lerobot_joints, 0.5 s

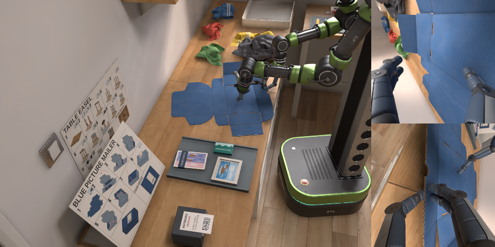R joints -7 -24 105 16 -78 -19, 379 -104 36, 61 45 -66, 69 10 71, 0, tips 0 -18 144, 12 -2 144, -12 -1 144. L joints -22 11 78 7 -80 -64, 525 -74 81, 12 -76 -64, 1 65 -76, 120, tips 0 70 145, 12 -68 147, -12 -68 147. Torso joints 719. Base. Camera 714 1349 1221, 5 -72 -70, -100 2 -10
{"right_j1.pos": -6.7, "right_j2.pos": -24.3, "right_j3.pos": 105.3, "right_j4.pos": 16.0, "right_j5.pos": -78.2, "right_j6.pos": -18.8, "right_grip.pos": 0, "right_thumb_x.pos": 0.0, "right_thumb_y.pos": -17.9, "right_thumb_z.pos": 143.6, "right_index_x.pos": 11.5, "right_index_y.pos": -2.0, "right_index_z.pos": 144.1, "right_middle_x.pos": -11.5, "right_middle_y.pos": -1.2, "right_middle_z.pos": 144.3, "left_j1.pos": -22.3, "left_j2.pos": 10.9, "left_j3.pos": 78.4, "left_j4.pos": 6.7, "left_j5.pos": -80.3, "left_j6.pos": -63.5, "left_grip.pos": 96, "left_thumb_x.pos": 0.0, "left_thumb_y.pos": 69.7, "left_thumb_z.pos": 145.2, "left_index_x.pos": 11.5, "left_index_y.pos": -67.8, "left_index_z.pos": 146.7, "left_middle_x.pos": -11.5, "left_middle_y.pos": -68.0, "left_middle_z.pos": 146.5, "t1.pos": 719.3, "forward.pos": 0.0, "left.pos": 0.0, "turn_left.pos": 0.0}

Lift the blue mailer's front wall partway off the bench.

{"right_j1.pos": -2.7, "right_j2.pos": -26.5, "right_j3.pos": 106.6, "right_j4.pos": 16.1, "right_j5.pos": -77.8, "right_j6.pos": -20.6, "right_grip.pos": 0, "right_thumb_x.pos": 0.0, "right_thumb_y.pos": -7.1, "right_thumb_z.pos": 139.4, "right_index_x.pos": 11.5, "right_index_y.pos": -9.0, "right_index_z.pos": 140.1, "right_middle_x.pos": -11.5, "right_middle_y.pos": -9.0, "right_middle_z.pos": 139.8, "left_j1.pos": -22.3, "left_j2.pos": 10.8, "left_j3.pos": 78.5, "left_j4.pos": 6.8, "left_j5.pos": -80.2, "left_j6.pos": -63.5, "left_grip.pos": 96, "left_thumb_x.pos": 0.0, "left_thumb_y.pos": 69.9, "left_thumb_z.pos": 145.0, "left_index_x.pos": 11.5, "left_index_y.pos": -68.2, "left_index_z.pos": 146.1, "left_middle_x.pos": -11.5, "left_middle_y.pos": -68.1, "left_middle_z.pos": 146.5, "t1.pos": 719.2, "forward.pos": 0.0, "left.pos": 0.0, "turn_left.pos": 0.0}
